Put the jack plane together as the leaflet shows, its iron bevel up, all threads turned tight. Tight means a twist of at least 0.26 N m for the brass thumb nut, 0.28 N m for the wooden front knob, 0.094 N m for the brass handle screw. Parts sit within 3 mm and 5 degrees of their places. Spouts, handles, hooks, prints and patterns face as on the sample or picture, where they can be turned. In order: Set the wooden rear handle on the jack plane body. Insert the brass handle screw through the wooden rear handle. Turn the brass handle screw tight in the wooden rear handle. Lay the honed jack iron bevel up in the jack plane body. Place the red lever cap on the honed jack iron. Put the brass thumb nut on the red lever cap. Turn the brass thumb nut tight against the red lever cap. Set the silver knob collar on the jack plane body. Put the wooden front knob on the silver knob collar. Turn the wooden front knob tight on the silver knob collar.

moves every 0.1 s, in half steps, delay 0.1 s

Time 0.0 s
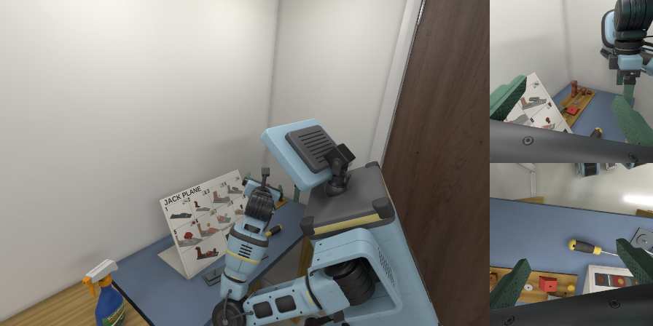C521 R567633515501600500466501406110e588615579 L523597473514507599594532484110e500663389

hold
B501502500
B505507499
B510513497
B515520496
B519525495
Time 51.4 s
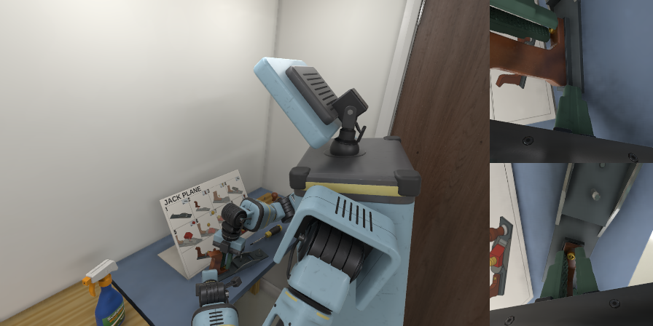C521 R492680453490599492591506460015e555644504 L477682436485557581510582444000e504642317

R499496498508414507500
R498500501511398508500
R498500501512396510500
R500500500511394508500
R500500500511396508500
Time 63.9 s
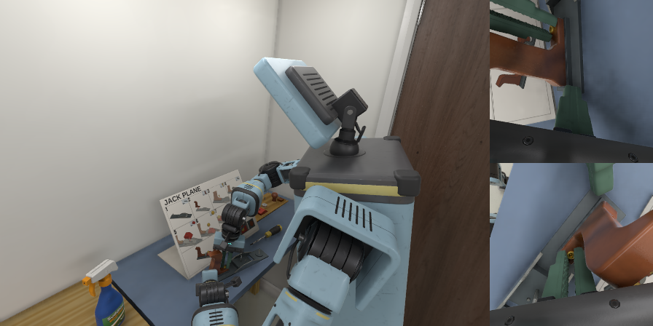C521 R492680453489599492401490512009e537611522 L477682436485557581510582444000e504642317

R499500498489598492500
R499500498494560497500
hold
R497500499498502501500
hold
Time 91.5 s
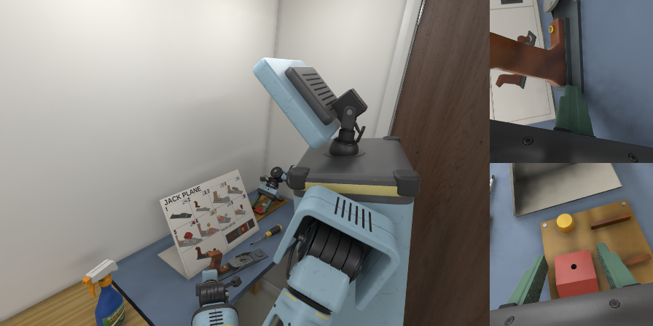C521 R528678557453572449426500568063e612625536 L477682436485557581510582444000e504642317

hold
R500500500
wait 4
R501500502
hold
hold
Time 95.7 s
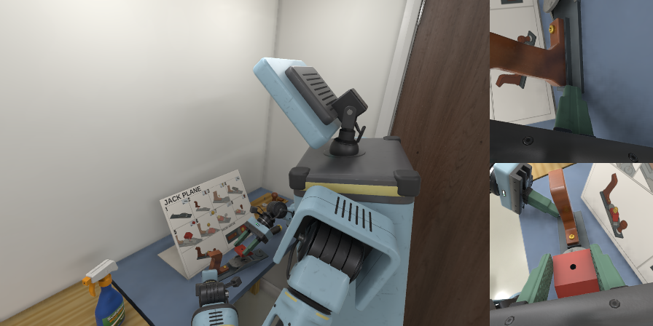C521 R504668462434557450440501580048e615655494 L477682436485557581510582444000e504642317

hold
R501506502
R501512502497498499500
R502514499
R500512500
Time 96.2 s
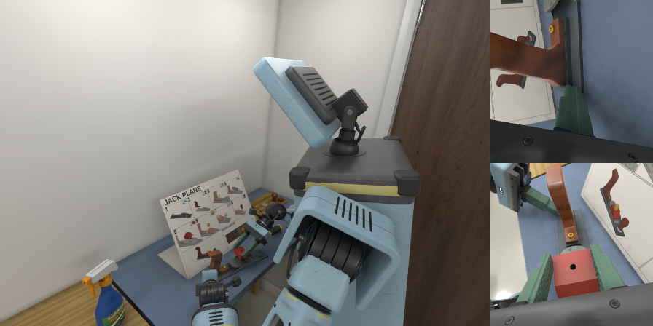C521 R504670463435556449440502580048e615655494 L477682436485557581510582444000e504642317

R500510500
R500508500
R500506500
hold
hold
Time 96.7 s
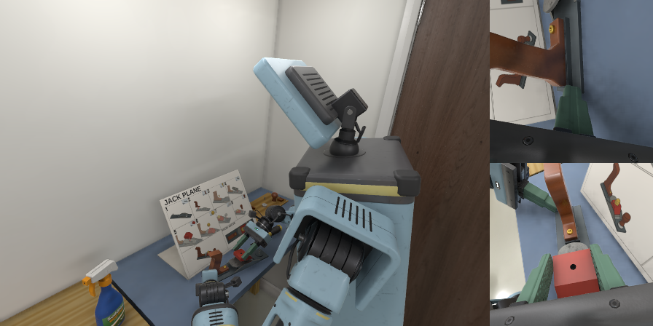C521 R504673462435556449440502580048e615655494 L477682436485557581510582444000e504642317

hold
R500510500
R500520500
R502522499
R500520500
R500512500
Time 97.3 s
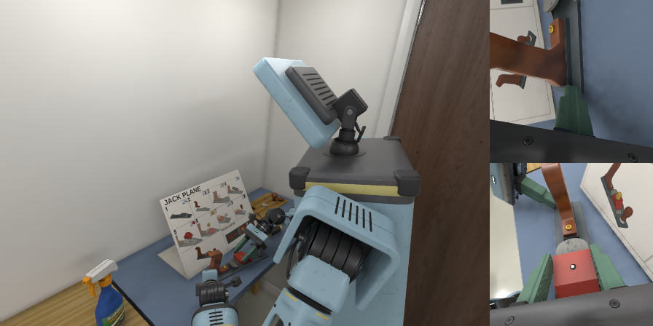C521 R504676462435556449440502580048e616655494 L477682436485557581510582444000e504642317

hold
hold
R500502500500500500510 L500506500500500500540
R500498500 L502504499500500500540
R505488504 L503496492497500499540
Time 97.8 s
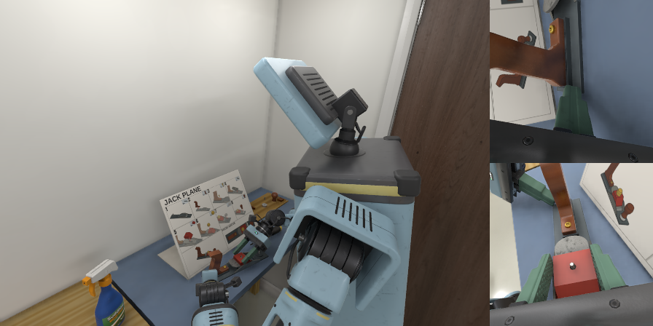C521 R504677462434556449440501580055e616655493 L477681437485556581509583444001e504642317

R513480511 L504494478494500497531
R531476520501500497500 L501488468492500493500
R550476530503500496500 L498488465487500489500
R562480549504500495500e558462533 L489478474487500480500
R569486563507500492500 L485474483485502472500
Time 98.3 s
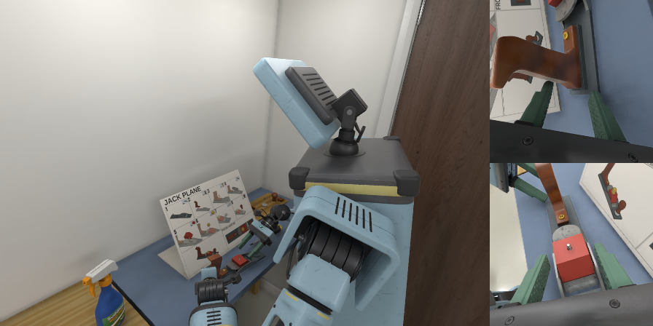C521 R511672467435557450440502580058e623651498 L477676432488559580514580442046e502639313

R567492573507502492500 L485478488485502467500
R561494579507502492500 L486478494485500467500
R558494585507500492500e549438542 L488474499485500467500
R551494589506500490500e540442538 L492472506486500469500
R545496591506502490500e527448531 L495474512486500469500
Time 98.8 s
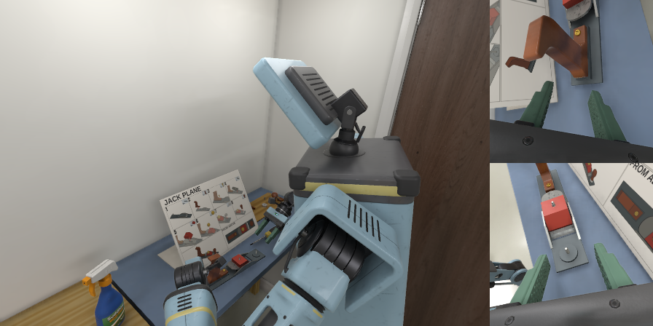C521 R529669487439565454440500580058e639635510 L473669429508570571535564432046e491631316

R537496593507502492500 L497474515485500467500
R532496596507500492500 L500474518485500467500
R526496597507500492500 L504476521485500467500
R516496600507502492500 L508476523485500467500
R507496600507502492500 L510478524486500469500
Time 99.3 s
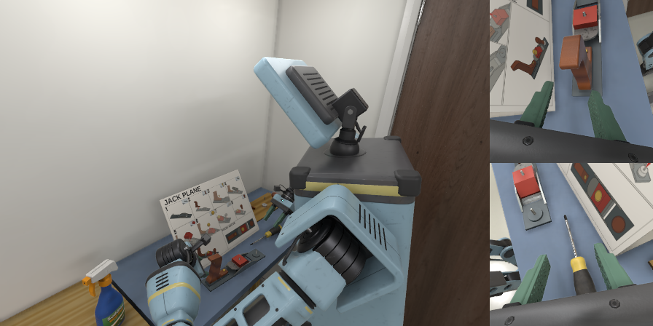C521 R539667513445572459441500581058e644623518 L473661434530574561552541425046e482629328

R495496599509500491500 L513482525486500469500
R484498599508500489500 L517484527485502467500
R464500591506500490500 L519488528485502467500
R448504579507500492500 L518494527487500471500
R438510555508502494500 L516502523490498476500
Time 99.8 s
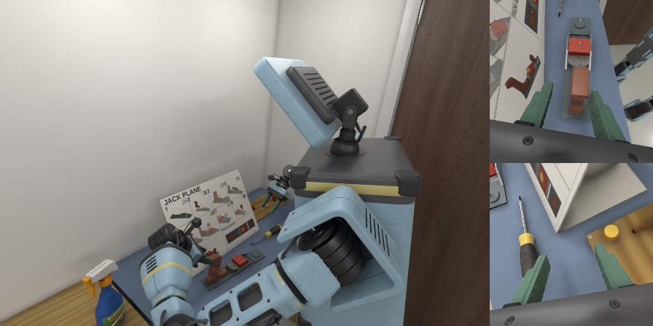C521 R535666540451579464441500581058e634616531 L477656441553568550559512420046e478628342

R434512530506502495500 L516508519493498483500
R449516511 L512508510
R469516500 L504504503499500498500
R486512494
hold
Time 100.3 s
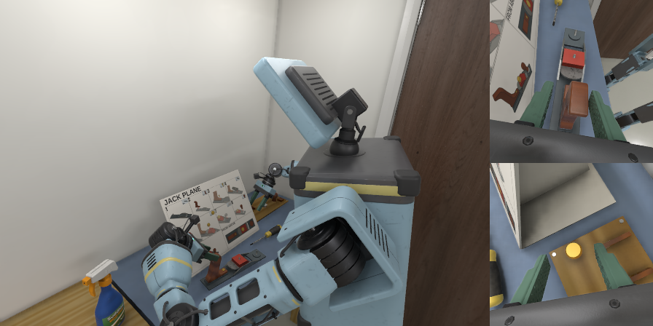C521 R521669548454583467442500581058e618617539 L480657444562564546561499420046e478629348

hold
hold
R496514497500500500487 L501510497501498502500
R495528494 L503522494501494502500
R491536491498500501500 L505534493501492502500
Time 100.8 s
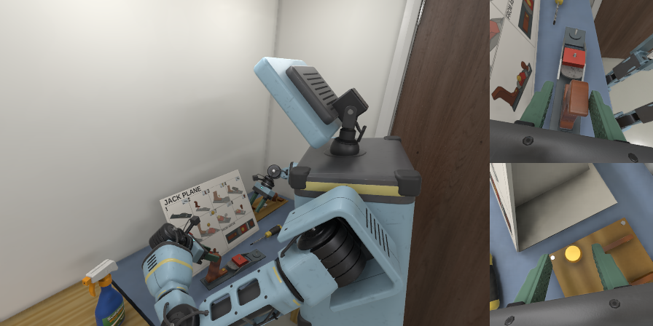C521 R520672547454583468442500581046e618618538 L480659444561564547562500421046e478629348

R490538494 L506536495501494502500
R492536493 L511534499
R493528495 L510530506
R496516497 L511526508
L508520507
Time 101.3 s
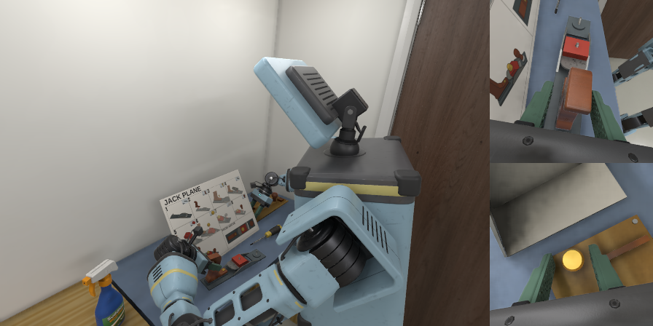C521 R518681546453582467442500581045e615624536 L483668444559564550564501423046e481633345

hold
hold
hold
R501500502500500500473 L500502500500498500470
hold
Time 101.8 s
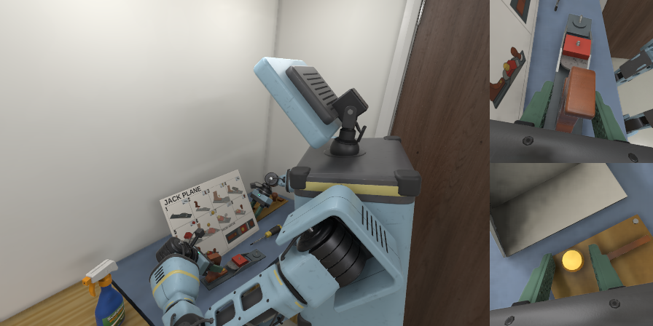C521 R518681546453582467442500581045e614624536 L483670445558564550564501423045e482634346

hold
hold
hold
L500498500500500500493
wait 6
R500484500
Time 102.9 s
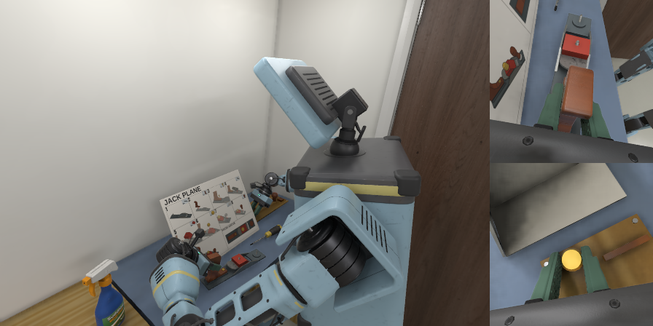C521 R518681546453582467442500581026e615624536 L484670444559564550564501423022e482634346

R504470500
R525466500
R548470497e546474498
R570474484497498499500e565492477
R583480468e578496464
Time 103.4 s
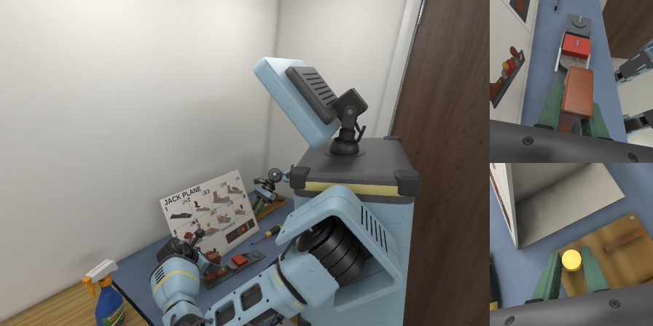C521 R523674546453582467442500581026e621619537 L484670444559564550564500423022e482634346

R579484448500498500500e580492458
R568484431
R549488416500498500500
R531490407499496498500
R515490402
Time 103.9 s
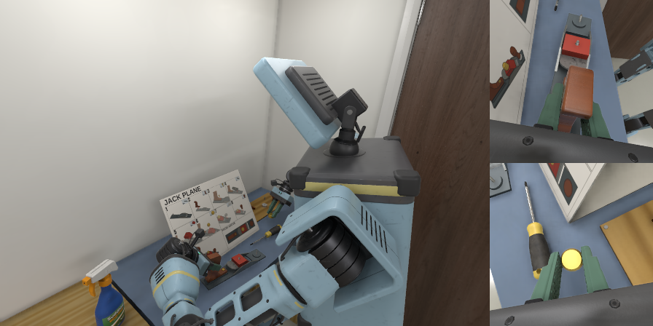C521 R542670530454582466440500580026e641618525 L484670444559564550564501424022e482634346

R500490401500498500500
R487492401500496500500
R478492401
R468492404498498501500
R459494409498498501500e452548503
